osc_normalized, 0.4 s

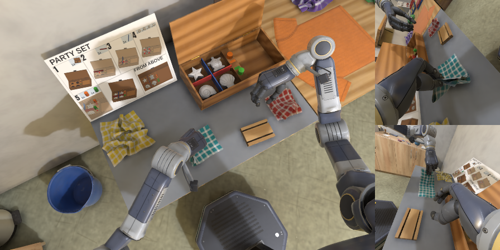R 486 -215 183, -26 30 -92, 33 92 21, 29, tips 15 24 124, 23 69 125, 7 69 125, -10 40 66, -21 39 59. L 474 80 119, 24 8 -97, -12 99 5, 0, tips 15 -39 126, 26 -49 125, 8 -51 127, -10 -43 56, -22 -42 51. Base. Camera 303 173 946, 29 -14 -95, -47 -88 -1

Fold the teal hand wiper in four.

[0.000, 0.000, 0.000, 0.000, 0.000, 0.000, 0.39, 0.000, 0.000, 0.000, 0.000, 0.000, 0.000, 0.000, 0.000, 0.000, 0.000, 0.000, 0.000, 0.000, 0.000, 0.000, 0.005, 0.023, -0.065, 0.030, 0.004, -0.018, 0.99, 0.000, 0.000, 0.000, 0.000, 0.000, 0.000, 0.000, 0.000, 0.000, 0.000, 0.000, 0.000, 0.000, 0.000, 0.000, 0.000, 0.000, 0.000]
